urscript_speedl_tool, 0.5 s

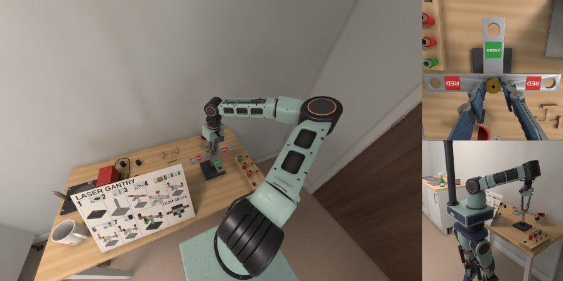R 9 600 509, -2 100 0, -79 -1 -62, 33. Base. Camera 784, 0 71 70, 100 0 0

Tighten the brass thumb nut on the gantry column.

speedl(in_tool([0.000, 0.002, 0.000, 0.00, 0.00, 0.40]), a=5)
rq_move(212)
set_base([0.000, 0.000, 0.000])
